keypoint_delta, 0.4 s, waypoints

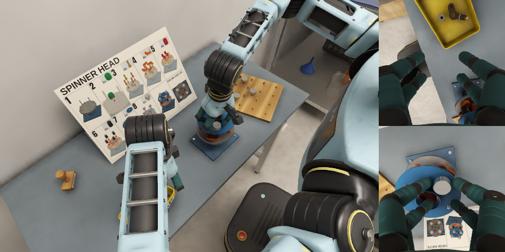R 49 575 408, -4 100 7, -84 0 -54, 28, tips 19 -22 131, 19 22 131, -19 21 131, -19 -21 130. L -90 564 223, 0 100 0, -50 0 86, 46, tips 19 31 131, 19 -31 131, -19 -32 131, -19 31 131. Base. Camera 739, -4 82 56, 100 5 0

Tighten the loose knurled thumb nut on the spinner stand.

R500500500440499505540499453t500500500i500500500m500502501r500500500 L500500500502500496498500504t500500500i500500500m500500500r500500500 B500500500
